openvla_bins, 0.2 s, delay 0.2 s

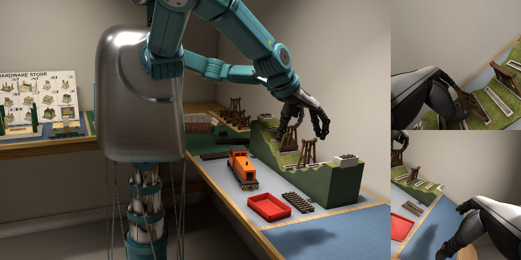R 274 13 916, -2 95 32, 97 -6 22, 96, tips 15 -12 123, 21 106 124, 4 106 125. L 382 -25 1393, -1 95 32, -93 11 -34, 37, tips 15 -10 124, 15 -79 125, 6 -45 63. Base. Camera 608, 2 -95 -32

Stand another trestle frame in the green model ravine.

128 128 128 128 128 128 255 128 128 128 128 128 128 128 128 128 127 129 128 128 128 128 58 128 128 128 128 128 128 128 128 128 128 128 128
